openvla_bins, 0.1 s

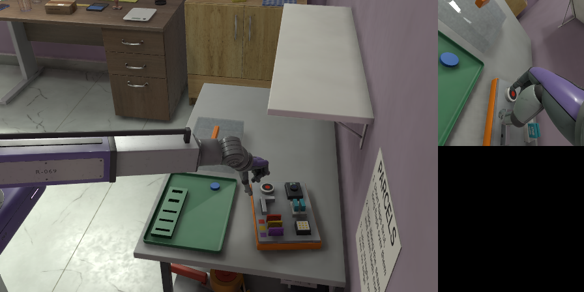R 111 123 1381, 22 84 49, 44 -53 73, 29, tips 15 14 122, 15 81 123, 6 36 87, -9 32 78, -18 32 70. Base. Camera 997, 0 -80 -59

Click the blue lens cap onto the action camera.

115 125 135 132 135 141 80 128 128 128 128 128 128 128 128 128 128 128 128 128 128 128 128 128 128
